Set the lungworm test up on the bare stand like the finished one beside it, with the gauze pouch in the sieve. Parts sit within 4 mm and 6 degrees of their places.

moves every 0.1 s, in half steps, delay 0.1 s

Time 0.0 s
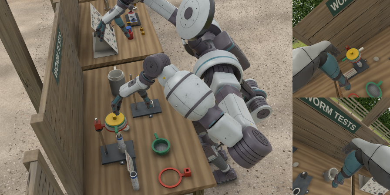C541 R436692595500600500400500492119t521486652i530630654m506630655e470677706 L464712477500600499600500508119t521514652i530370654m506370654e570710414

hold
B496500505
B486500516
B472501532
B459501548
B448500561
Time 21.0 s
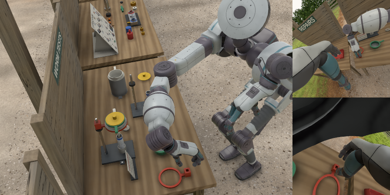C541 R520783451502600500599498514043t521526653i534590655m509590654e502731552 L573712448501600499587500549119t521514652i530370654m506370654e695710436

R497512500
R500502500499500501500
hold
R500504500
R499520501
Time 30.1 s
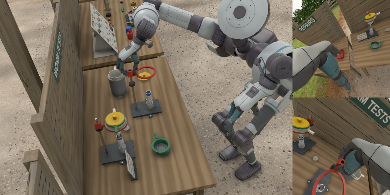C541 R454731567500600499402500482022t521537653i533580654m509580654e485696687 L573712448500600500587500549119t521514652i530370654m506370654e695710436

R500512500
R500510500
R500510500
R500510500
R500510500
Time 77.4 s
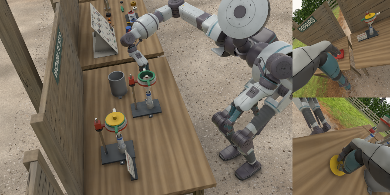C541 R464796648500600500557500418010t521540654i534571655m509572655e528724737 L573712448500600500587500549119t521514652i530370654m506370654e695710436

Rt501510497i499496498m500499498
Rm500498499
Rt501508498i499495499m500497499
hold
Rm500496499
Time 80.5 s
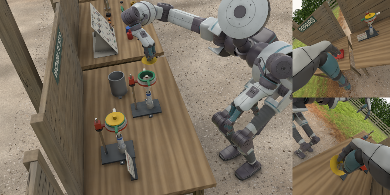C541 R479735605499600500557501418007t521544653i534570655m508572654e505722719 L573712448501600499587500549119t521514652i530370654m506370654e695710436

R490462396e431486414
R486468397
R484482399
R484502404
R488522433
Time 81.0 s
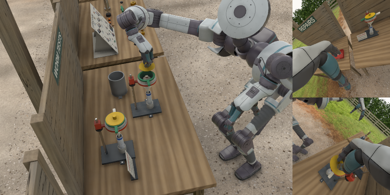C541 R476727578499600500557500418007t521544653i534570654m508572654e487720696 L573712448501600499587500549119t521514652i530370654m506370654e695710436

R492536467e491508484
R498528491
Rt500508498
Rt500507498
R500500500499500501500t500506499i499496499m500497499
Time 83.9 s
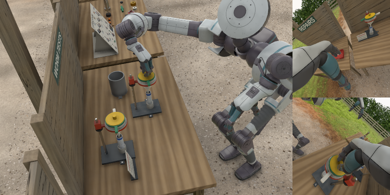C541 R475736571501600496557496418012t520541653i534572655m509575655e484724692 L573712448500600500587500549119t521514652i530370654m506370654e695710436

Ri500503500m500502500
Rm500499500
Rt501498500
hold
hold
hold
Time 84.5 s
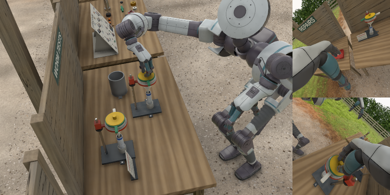C541 R475736571501600496557496418020t521536653i534576655m509577655e484724692 L573712448500600500587500549119t521514652i530370654m506370654e695710436

R500474500t500501500
R501446504t500498500i500504500m500503500
R508426517t500496500i500507500m500506500
R515422532t500493500i500510500m500510500e507470510
R523430555t500491500i500511500m500511500
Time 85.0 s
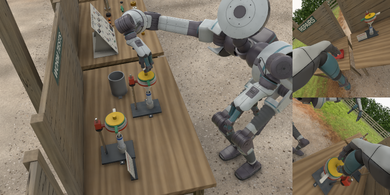C541 R475727573501600496557496418025t521534653i534579655m509579654e484721691 L573712448500600500587500549119t521514652i530370654m506370654e695710436

R530446572t500490500i500511500m500511500
R534458583
R534462583
R531472577
R529484568e541494555
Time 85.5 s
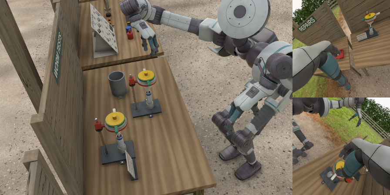C541 R483712593500600495557496418050t521523653i534593655m509593655e493717706 L573712449500600500587500549119t521514652i530370654m506370654e695710436

R520506546
R511522525
R502522509
R499510501
hold
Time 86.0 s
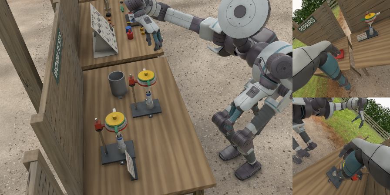C541 R487714602500600496557496418050t521523653i534593655m509593655e499718713 L573712448500600500587500549119t521514652i530370654m506370654e695710436

hold
hold
hold
hold
hold
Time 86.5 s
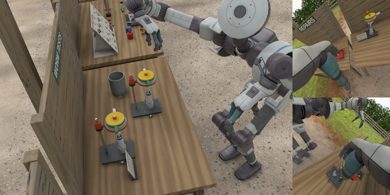C541 R487714601501600496557496418050t521523653i534593655m509593655e499718712 L573712448500600500587500549119t521514652i530370654m506370654e695710436

hold
hold
hold
hold
hold
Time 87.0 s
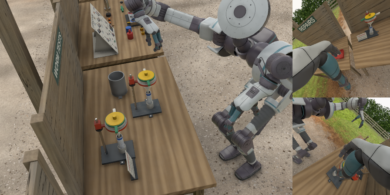C541 R487714601501600496557496418050t521523653i534593655m509593655e499718712 L573712448500600500587500549119t521514652i530370654m506370654e695710436

done
